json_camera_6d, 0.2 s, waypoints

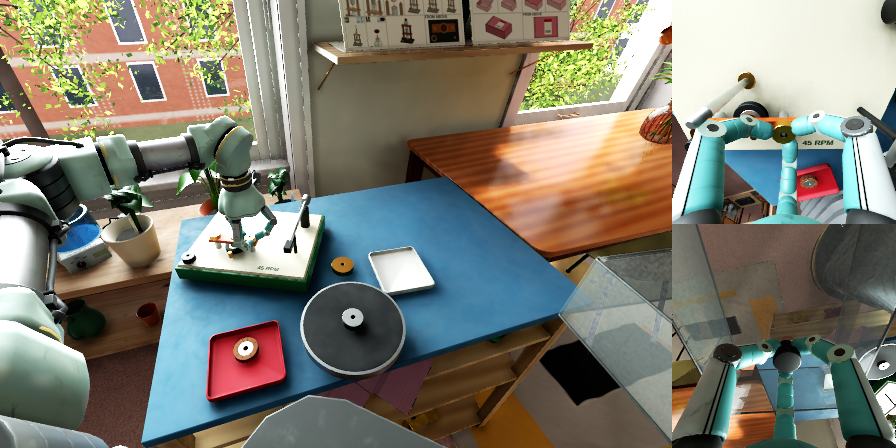R 456 108 236, 0 79 62, -91 -25 32, 15, tips 0 -13 144, 14 10 144, -13 10 145. L -198 38 689, 0 79 62, 93 -23 29, 20, tips 0 17 132, 12 -14 132, -18 -2 132. Base. Head 24 38. Camera 533, 0 -79 -62
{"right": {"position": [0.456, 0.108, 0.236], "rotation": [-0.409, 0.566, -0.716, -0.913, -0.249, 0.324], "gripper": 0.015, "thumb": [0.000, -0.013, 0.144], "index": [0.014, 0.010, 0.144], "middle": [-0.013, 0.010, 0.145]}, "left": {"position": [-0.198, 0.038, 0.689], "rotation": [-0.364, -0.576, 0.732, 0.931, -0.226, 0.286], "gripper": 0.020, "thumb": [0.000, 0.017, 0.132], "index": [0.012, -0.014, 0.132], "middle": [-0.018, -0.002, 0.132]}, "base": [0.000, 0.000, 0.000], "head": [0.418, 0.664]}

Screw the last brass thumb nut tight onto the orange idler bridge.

{"right": {"position": [0.455, 0.106, 0.235], "rotation": [-0.409, 0.566, -0.716, -0.913, -0.249, 0.324], "gripper": 0.041, "thumb": [0.003, 0.016, 0.124], "index": [-0.033, -0.015, 0.083], "middle": [0.032, -0.014, 0.091]}, "left": {"position": [-0.199, 0.037, 0.689], "rotation": [-0.364, -0.575, 0.732, 0.931, -0.225, 0.287], "gripper": 0.006, "thumb": [0.000, 0.017, 0.131], "index": [0.011, -0.014, 0.132], "middle": [-0.018, -0.002, 0.131]}, "base": [0.000, 0.000, 0.000], "head": [0.418, 0.664]}
